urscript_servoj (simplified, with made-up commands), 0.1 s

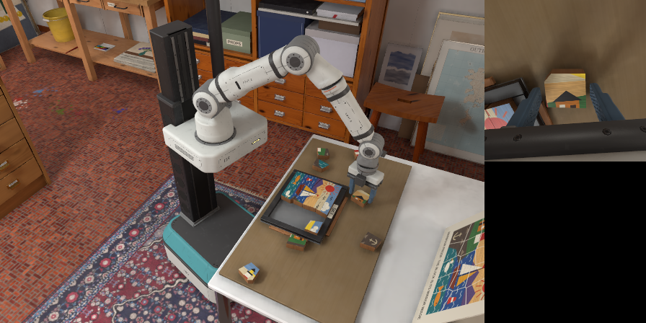R joints -21 50 92 0 38 106, 610 211 42, 0 0 -100, 100 9 0, 65. Torso joints 479. Base. Camera 1089 -761 1078, -58 50 -65, 68 73 -4
servoj([-0.3658, 0.8799, 1.6039, -0.0017, 0.6547, 1.8501])
rq_move(104)
set_torso([0.479])
set_base([0.000, 0.000, 0.0000])

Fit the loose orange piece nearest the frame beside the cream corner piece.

servoj([-0.3654, 0.8858, 1.6022, -0.0016, 0.6495, 1.8496])
set_base([0.000, 0.000, 0.0001])
